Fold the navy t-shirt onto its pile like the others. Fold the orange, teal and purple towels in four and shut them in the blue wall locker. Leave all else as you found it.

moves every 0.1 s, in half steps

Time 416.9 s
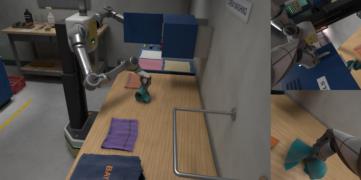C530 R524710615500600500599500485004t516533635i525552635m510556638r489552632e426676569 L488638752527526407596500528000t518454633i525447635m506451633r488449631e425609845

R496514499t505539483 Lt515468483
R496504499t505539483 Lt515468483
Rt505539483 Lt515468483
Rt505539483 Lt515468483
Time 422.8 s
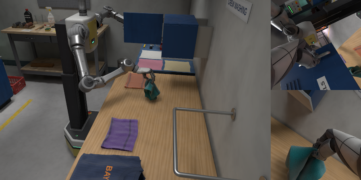C530 R536696612549587492586450487004t516536635i526554636m510557638r489552632e416683573 L488638752527526407596500528000t518454633i525447635m506451633r488449631e425609845

R524518496497500472500t505537484 Lt515468483
R517520496497500472500t505536484 Lt515468483
R507522498498500477500t504536484 Lt515468483
R492522500498500483500t504536484 Lt515468483
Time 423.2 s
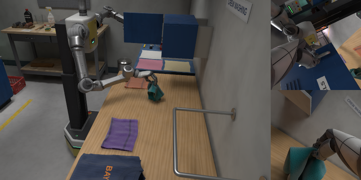C530 R541700612564576490575435489003t516536635i526555636m510558639r489552632e411691581 L488638752527526407596500528000t518454633i525447635m506451633r488449631e425609845

R479524501499500489500t504536484 Lt515468483
R468526502500500494500t504536484 Lt515468483
R462524503500500494500t504536484 Lt515468483
R458524504t504536484e456516518 Lt515468483
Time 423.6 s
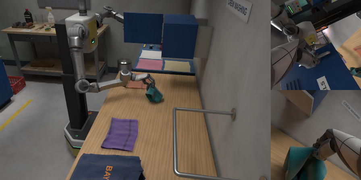C530 R536706612568572490572431489003t516536634i526555636m510558639r489552632e403696587 L488638752527526407596500528000t518454633i525447635m506451633r488449631e425609845

R458524504499500496500t504536484e457512516 Lt515468483
R460522504501500496500t504536484e460512519 Lt515468483
R462522505t504536484e462510519 Lt515468483
R462520505500500498500t504536484e465508516 Lt515468483
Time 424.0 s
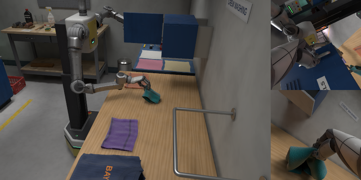C530 R528711613569571490570430489003t516536634i526555636m510558639r489552632e393698591 L488638752527525407596500528000t518454633i525447635m506451633r488449631e425609845

R462518505t504536484 Lt515468483
R462518503t504536484 Lt515468483
R464518503t504536484 Lt515468483
R464518503t504536484 Lt515468483
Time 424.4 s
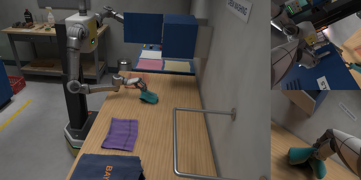C530 R520716615570571490570430489003t516536634i526555636m510558639r489552632e385699594 L488638752527525407596500528000t518454633i525447635m506451633r488449631e425609845

R464520503t504536484 Lt515468483
R464522503t504536484 Lt515468483
R464522505t504536484e471500509 Lt515468483
R464522503t504536484e471498507 Lt515468483
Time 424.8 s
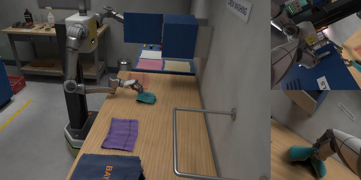C530 R513721616570571490570429489003t516536634i526555636m510558639r489552632e378700597 L488638753527525407596500528000t518454633i525447635m506451633r488449631e425609845

R467522502t504536484 Lt515468483
R466522504t504536484 Lt515468483
R464522505t504536484 Lt515468483
R464520505t504536484 Lt515468483
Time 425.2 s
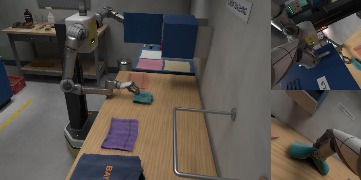C530 R506726617570571489570429489003t516536634i526555636m510558638r489552632e371699599 L488638753527525407596500528000t518454633i525447635m506451633r488449631e425609845

R462520503t504536484 Lt515468483
R464518503t504536484 Lt515468483
R466514504t504536484 Lt515468483
R475510502t504536484 Lt515468483
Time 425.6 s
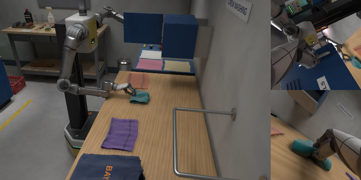C530 R499730618570571489570429489003t516536635i526555636m510558638r489552632e366697598 L488638752527526407596500528000t518454633i525447635m506451633r488449631e425609845

R481508501t504536484 Lt515468483
R487504501t504536484 Lt515468483
Rt504536484 Lt515468483
Rt504536484 Lt515468483
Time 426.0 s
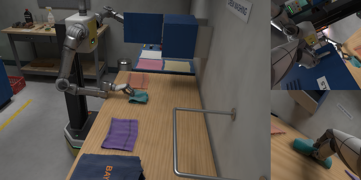C530 R497731618570571490570429489004t516536635i526555636m510557638r489552632e364697597 L488638753527526407596500528000t518454633i525447635m506451633r488449631e425609845

Rt504536484 Lt515468483
Rt504536484 Lt515468483
Rt504532487i494480491m495485492r500501500 Lt509482492i497513494m500503498
Rt501517494i498495497m497497495r500508500 Lt501498500i500501500m500501500
Rt499497499i500512500m499513499r500519500 Lt500501500i499499500m500499500r500499500
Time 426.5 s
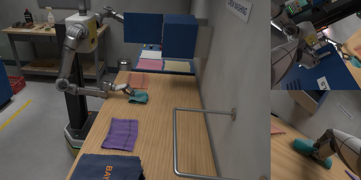C530 R497731618570571490570429489005t516537634i526557636m506559637r489557632e364697597 L487638753527525407596500528000t517457634i527446636m506451633r488449631e425609845

R499498498t498489500i500519500m501517499r500521500 Li499499500
R499498498t498487500i499518499m499514498 Lt500499499i500498500m500498500r500498500
Ri498513499m499509498r500507499 Lt500499499i500498500m500498500r500498500
Rt500497500i499504499m500504499 Lt500502499i499496499m500495500r500495500
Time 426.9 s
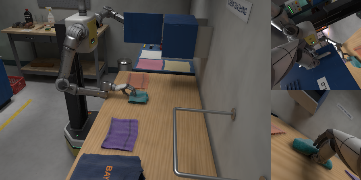C530 R497731618570571490570429489035t514525634i525577635m506576635r488575631e364697597 L487638753527525407596500528000t517458633i525444635m506449633r488447631e425609845

Ri500499500m500501500 Lt499508500i499491500m500492501r500492500
Rt500501500r500501500 Lt498514500i500487500m500487502r500488500
Lt497515501i500487501m500486502r500485500
Lt499508500i500491500m500486501r500488500
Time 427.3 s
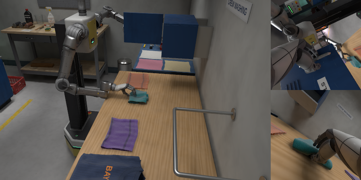C530 R497731618570571490570429489034t514525634i525576635m506576635r488576631e364697597 L487638753527526407596500528024t515472634i525430635m506434635r488432631e425609845

Lt500502501m500491501r500492500
Lt500498501
Lt500498500
hold
R498498500
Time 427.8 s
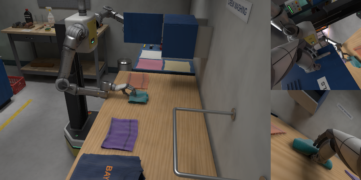C530 R497731618570571490570429489034t514525634i525575635m506576635r488576631e364697597 L487638753527526407596500528028t515471634i525427635m506427635r488427631e425609845

R498496500
hold
R499496498
hold
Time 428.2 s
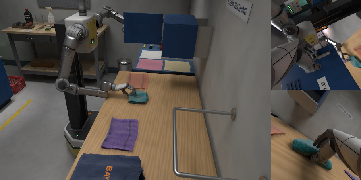C530 R497730618570571490570429489034t514525634i525575635m506576635r488576631e364697597 L487638753527526407596500528028t515471634i525427635m506427635r488427631e425609845

R499496498
hold
hold
R498498500
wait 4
R499500498 L497498497
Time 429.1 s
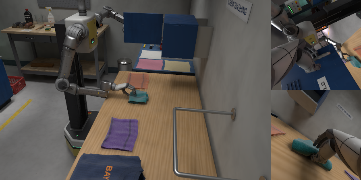C530 R497730618570571490570429489034t514525634i525575635m506576635r488576631e364697597 L487638753527526407596500528028t515471634i525427635m506427635r488427631e425609845

L497498495
R499500498
hold
L497498497
hold
R494498499 L496496501
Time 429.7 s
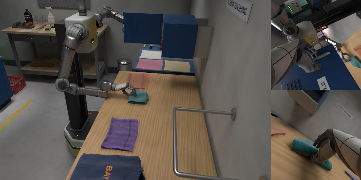C530 R497730618570571490570429489034t514525634i525575635m506576635r488576631e364697597 L487638752527526407596500528028t515471634i525427635m506427635r488427631e425609845

R490496500 L496492509
R482490499 L493488521
R469484500 L489486534
R465478501 L485486544
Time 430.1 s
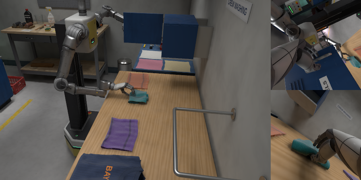C530 R493728618570571490570429489034t514525634i525575635m506576635r488576631e360696597 L486636757528526407596500529028t515471634i525427635m506427635r488427631e422607845

R473472501501498502500 L476488546
R487462501504496507500e484496504 L469498542
R503450505506494516500e510494478 L463510532
R513448514509492523500 L456522526
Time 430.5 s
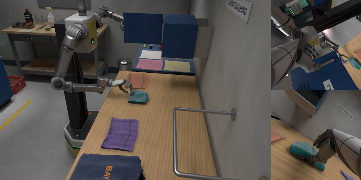C530 R490720619566575493574434489034t514525634i525575635m506576635r488576631e357694596 L480636767528526407596500529028t515471634i525427635m506427635r488427631e413611846

R519450521512490528500 L451528521
R523454522512490528500 L451528516
R525458523510492525500 L453522513
R532462522509494523500 L458518512
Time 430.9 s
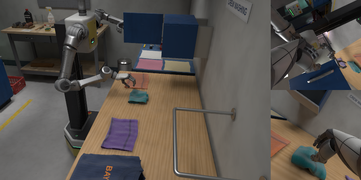C530 R495711624550586504586450490034t514525634i525575635m506576635r488576631e374689579 L471642771528525407596500529028t515471634i525427635m506427635r488427631e402617846

R538464522509496521500 L460516513e462510497
R546468522510496519500 L462512511e462502497
R554470524510496517500 L465510508e466508496
R557474520510498517500 L466510506e470512495
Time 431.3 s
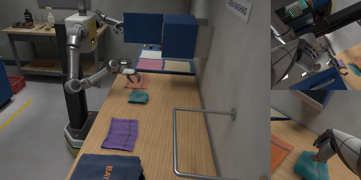C530 R505705630537592512593464490034t514526634i525575635m506576635r488576631e395687573 L463645774528525407596500529028t515471634i525427635m506427635r488427631e393620845

R555480518511498515500 L470506505e474504496
R546484516507498512500 L477504502e480500497
R532488510504498507500 L484502500e490504498
R517492506 Le496504499
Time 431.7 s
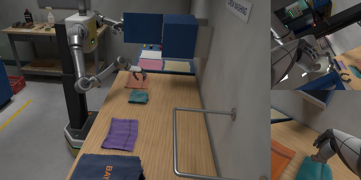C530 R515702634528594518596474490034t514526634i525575635m506576635r488576631e411685573 L459647775528526407596500529028t515471634i525427635m506427635r488427631e388621844

R506496501502500500500
L497498497
hold
hold
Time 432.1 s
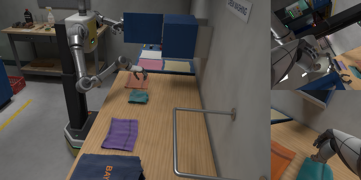C530 R516701635527594518596474490034t514526634i525575635m506576635r488576631e412685573 L458647775528526407596500528028t515471634i525427635m506427635r488427631e388621844

B500497500
B499487500
B498473499
B497459498
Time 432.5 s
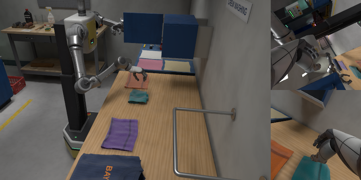C530 R514701628527595518596474490034t514526634i525575635m506576635r488576631e410685567 L457647768527525407596500528028t515471634i525427635m506427635r488427631e387621839

B497448498
B497442498
B496441498
B496445498
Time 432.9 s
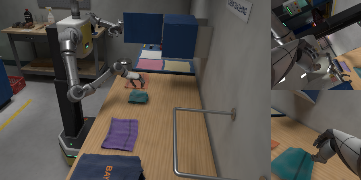C530 R508702601528594518596474489034t514526634i525575635m506576635r488576631e404685544 L452647741527526407596500528028t515471634i525427635m506427635r488427631e383621816

B497452499
B498463499
B499477499
hold
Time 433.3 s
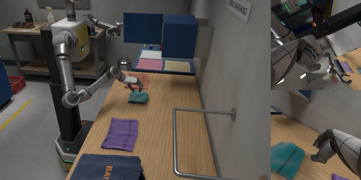C530 R505702587528594519596474489034t514526634i525575635m506576635r488576631e401685528 L449646727527526407596500527028t515471634i525427635m506427635r488427631e380621799

hold
hold
hold
hold
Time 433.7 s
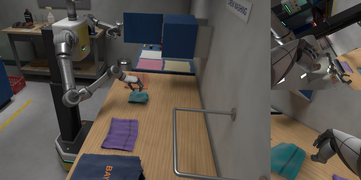C530 R505701589528594518596474489034t514526634i525575635m506576635r488576631e401685528 L450647730527525407596500527028t515471634i525427635m506427635r488427631e380621799

R496500491
hold
hold
hold
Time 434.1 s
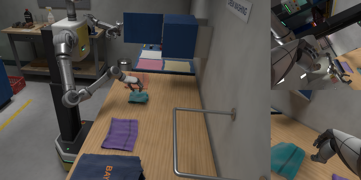C530 R505702588528594518596474489034t514526634i525575635m506576635r488576631e401685528 L450647729526526407596500527028t515471634i525427635m506427635r488427631e380621799

hold
Rt500502500i500498500m500498500r500498500 L501502488500496500500t500501500i500499500m500499500r500499500
R499500498t500504500m500499500 L505506472500492500500
R500502498t500501500r500499500 L512514452500484500500
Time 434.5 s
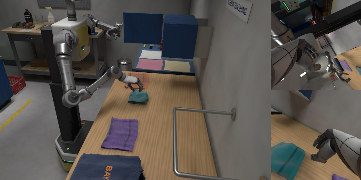C530 R505702588528594518596474489030t515528634i525574635m506574635r488575631e401685528 L451648725530525408595500531029t515472634i525426635m506427635r488426631e380622799

R502502499501500502500t500503500i500498500m500499500r500499500 L521520433500478500500
R502502500t500499500i499500500 L527526418500472500500
R504502499501498502500i500501500 L531530409502466500500
R504502501501498502500t500499500i500501500 L532532407500464498500e507532496
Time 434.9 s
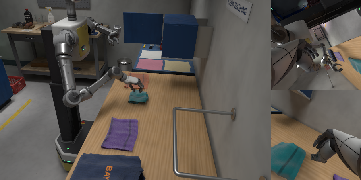C530 R507702589526595519596476489030t515528634i525574635m506574635r488574631e402685528 L459655708549526417586500551030t515472634i525426635m506426635r488426631e381628798

R504502499501500502500 L531532411500464498500e514536495
R502504500501500502500 L529530417500464500500
R504504501 L527528424500464500500
R504502501501498502500 L527526435500464500500
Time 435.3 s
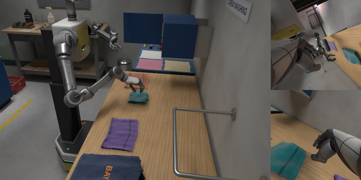C530 R508704589524595520597478489030t515528634i525574635m506574635r488574631e404685528 L466661691569526433570500572030t515472634i525426635m506426635r488426631e385636797

R504502501501498504500 L526526445500466502500
R504502499 L526524455496470507500
R504504501501500502500 L526520463492474515500
R504504501 L525520467487476519500
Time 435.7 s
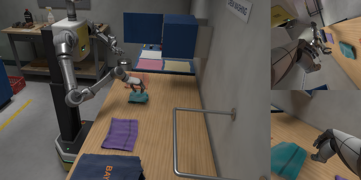C530 R509705589521595521598480490030t515528634i525574635m506574635r488574631e406684528 L473667683580529448552508585030t515472634i525426635m506426635r488426631e392645795

R504504501501500502500 L524520471484478521500
R504504501501498502500 L523518473484478521500
R504504499 L522516477486478521500
R504502499 L520516476486478521500
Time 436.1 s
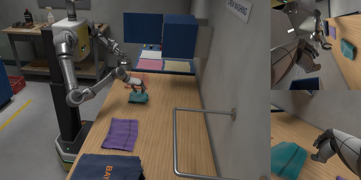C530 R510706590520596521598482491030t515528634i525574635m506574635r488574631e407684528 L479671678583536458535525590030t515472634i525426635m506426635r488426631e398653792

R504502501501500502500 L520516478486478521500
R504504501 L521514481484478521500
R506504501501498502500 L521514483484478521500
R504504501501498502500 L519514482484478521500
